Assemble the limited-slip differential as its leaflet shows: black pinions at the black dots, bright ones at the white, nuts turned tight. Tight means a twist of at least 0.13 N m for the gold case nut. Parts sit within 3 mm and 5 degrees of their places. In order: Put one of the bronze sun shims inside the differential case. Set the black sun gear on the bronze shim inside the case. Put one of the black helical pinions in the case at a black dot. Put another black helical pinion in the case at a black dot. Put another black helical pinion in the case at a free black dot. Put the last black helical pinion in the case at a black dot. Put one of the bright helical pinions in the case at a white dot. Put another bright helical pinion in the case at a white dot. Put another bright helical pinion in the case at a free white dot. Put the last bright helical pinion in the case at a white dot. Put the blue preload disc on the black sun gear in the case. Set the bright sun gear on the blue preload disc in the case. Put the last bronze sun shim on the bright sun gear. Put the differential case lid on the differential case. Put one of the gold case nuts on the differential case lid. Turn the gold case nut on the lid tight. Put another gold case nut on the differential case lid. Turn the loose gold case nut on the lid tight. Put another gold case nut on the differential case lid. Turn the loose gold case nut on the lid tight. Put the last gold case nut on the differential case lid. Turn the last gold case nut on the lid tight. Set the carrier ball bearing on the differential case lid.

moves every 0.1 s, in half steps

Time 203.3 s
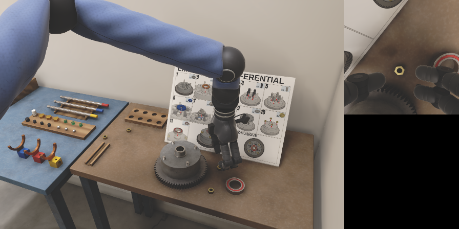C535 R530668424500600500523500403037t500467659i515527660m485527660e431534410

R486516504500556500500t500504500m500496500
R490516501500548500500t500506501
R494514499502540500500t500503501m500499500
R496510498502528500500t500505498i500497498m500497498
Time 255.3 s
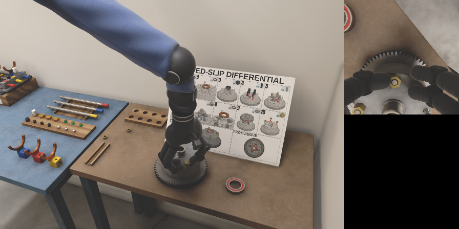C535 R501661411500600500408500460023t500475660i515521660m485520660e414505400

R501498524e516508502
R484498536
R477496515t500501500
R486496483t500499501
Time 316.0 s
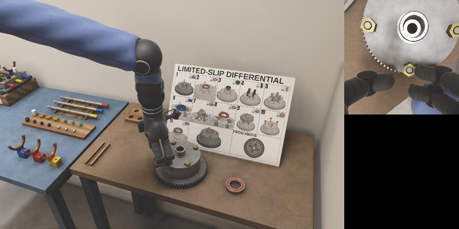C535 R479660421500600500539499408022t500479658i515527662m485520660e379527408

R527500471i500494497
R536498482i500498499
R532498498
R525498511t500503499i500501501
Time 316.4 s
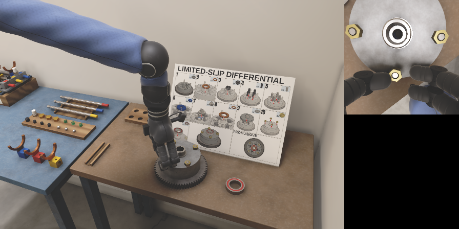C535 R483661418500600500540500408024t500474660i515520660m485520660e384528410

R504498522t500505498
R481498524t500505497
R458496517t500503498
R452496501t500501500e467496494
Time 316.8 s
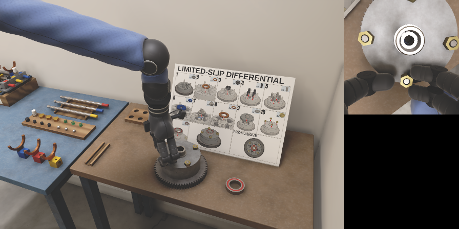C535 R482661423500600499539499408020t500479658i515522661m485520660e382528409

R473496479t500499501
R500498468i500493497
R527498469i500493497
R536498482i500498499
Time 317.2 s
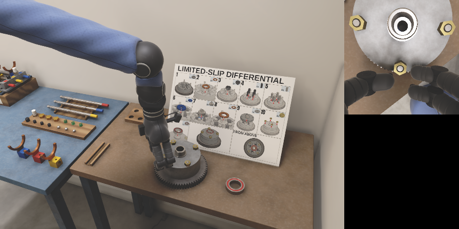C535 R480661418500600500539500408020t500478659i515521660m485520660e382527409

R532498498
R525498511
R504498522t500505498
R481498524t500505498
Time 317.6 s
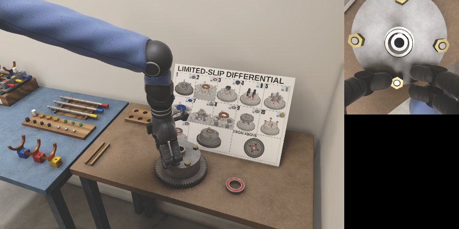C535 R485661420500600500540500408022t500475660i515520660m485520660e386528410

R458496517
R452496501t500501500
R474496481t500499500
R500498468i500494498e514500502
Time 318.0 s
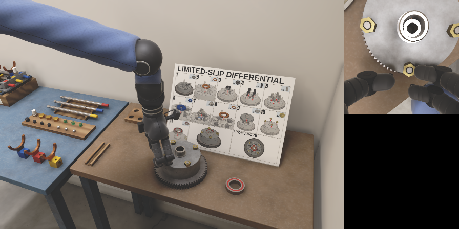C535 R479661421500600500539499408021t500479658i515525661m485520660e379528409

R527500469i500493498
R536498482i500498499
R532496500i500500501
R526496513i500501500
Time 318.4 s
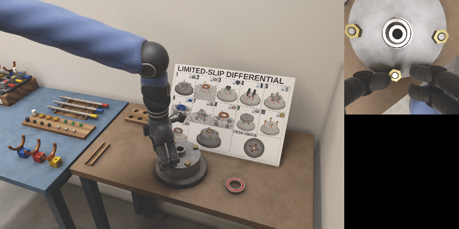C535 R484661418500600500540500408024t500474660i515520660m485520660e384527410

R504498522t500505498
R481498524t500505499
R458496517t500503500
R452494501t500500501
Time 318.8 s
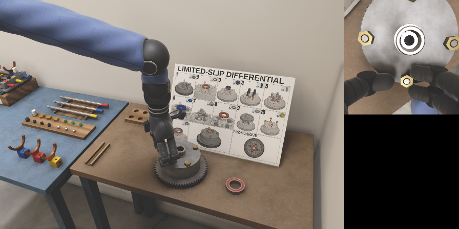C535 R482661423500600500539499408020t500479658i515522660m485520660e382528409

R471496479i500498500
R498498468t500499500e510500501
R511500475i500493498
R507498489i500498499
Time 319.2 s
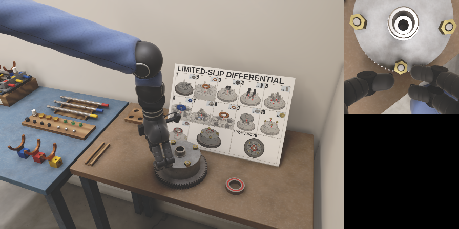C535 R479661418500600500539500408020t500479659i515521660m485520660e381527409

hold
hold
hold
R515496492
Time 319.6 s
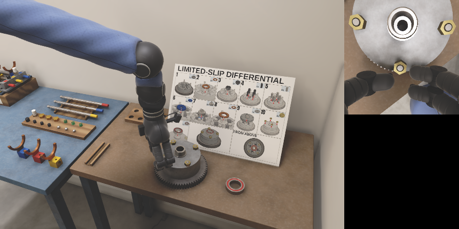C535 R480661418500600500539500408019t500478658i515520660m485520660e381527409

R531498488
R534498498
R528498513
R505500524t500506498
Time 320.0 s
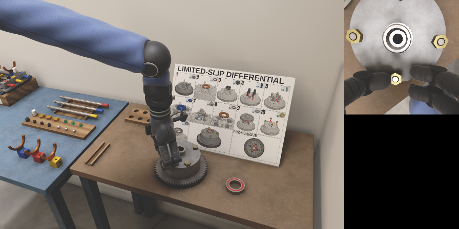C535 R485661419500600500540500408023t500475659i515520660m485520660e386528410

R481500524
R458496517
R452494499t500500501
R473496479t500499500i500499500
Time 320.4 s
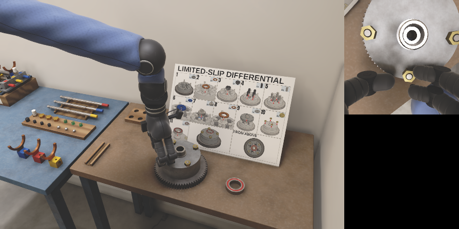C535 R480661422500600499539499408022t500479658i515526661m485520660e380528409

R498498468i500494498e512500503
R511500475i500494498
Ri500498499
hold
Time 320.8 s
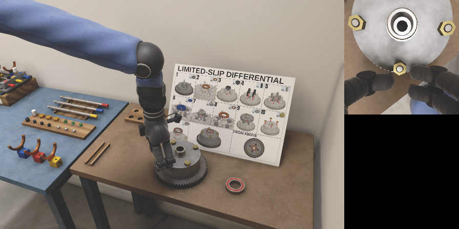C535 R480661418500600500539500408019t500478658i515520660m485520660e381527409

hold
hold
hold
R513496492
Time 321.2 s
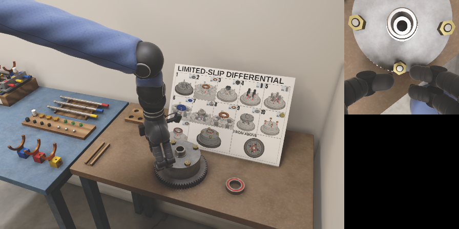C535 R480661418500600500539500408019t500478658i515520660m485520660e381527409

R527496491
R534498496
R537498504i500501501
R521500512t500506498
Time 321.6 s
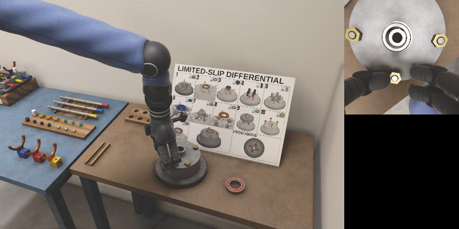C535 R485661419500600500540500408025t500473660i515520660m485520660e386528410

R502500516t500507498
R491498511t500507498
R492496503502500500500t500503499
Rt500499500
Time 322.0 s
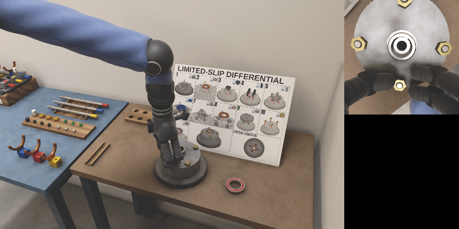C535 R486661421500600500539500408018t500479658i515521660m485520660e386528410

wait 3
R498496498
hold
hold
R498496498
hold
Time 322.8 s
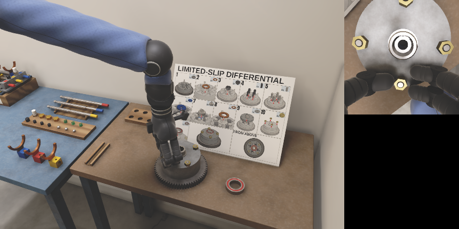C535 R485661421500600500539500408020t500478658i515521660m485520660e386528410

hold
R498498500500478500500
R498498502500454500500
R496498502500442500500e499526508
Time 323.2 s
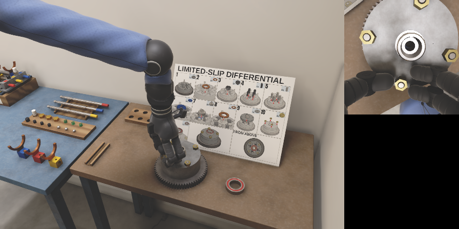C535 R485661422500600500554500416020t500478658i515521660m485520660e385530410

R496498500500446500500
R498496500500466500500
hold
hold
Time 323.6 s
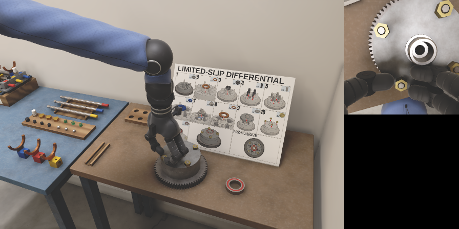C535 R485661422500600500573500432020t500478658i515521660m485520660e384532411

hold
Rt500505500i500495499m500495500
hold
Ri500495500
Rt500503500i500495500m500500501
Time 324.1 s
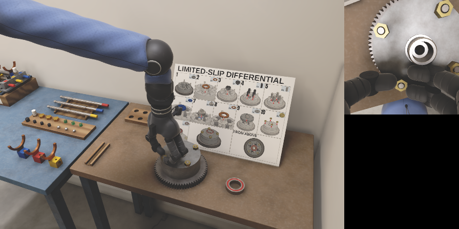C535 R485661422500600500573500432012t500482658i515516660m485517660e384532411

Rt500498500i500496500
Ri500495500
Ri500495500m500500499
Ri500495500
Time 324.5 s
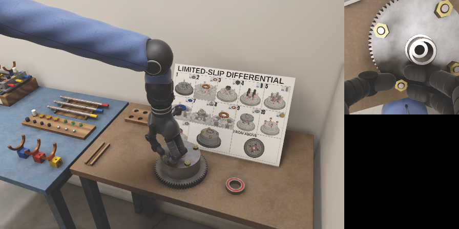C535 R485661422500600500573500432011t500480658i515511660m485518661e384532411

Rt500501500i500501500m500499499
Rt500508496i500497497m500493497
Rt500514493i500492495m500488495
Rt500517490i500487492m500485492
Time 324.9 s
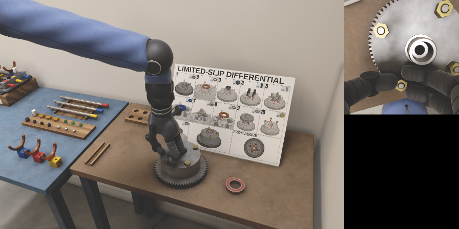C535 R485661422500600500573500432007t500483657i515509659m485516660e384532411

Ri500490494
Rt500517490i500493497m500483492
Rm500482491
Rt500517490i500496499m500481491
